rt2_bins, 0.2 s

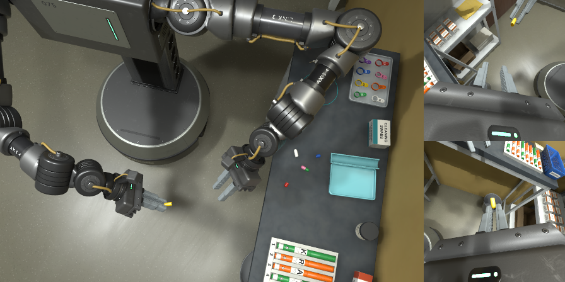R 507 276 60, 8 81 -58, 83 27 49, 9. L 437 423 81, 61 -40 -68, -75 -55 -36, 28. Camera 568 431 1085, -25 -6 -97, -23 97 0

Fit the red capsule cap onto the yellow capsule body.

0 129 128 130 130 141 120 240 114 156 131 116 137 151 191
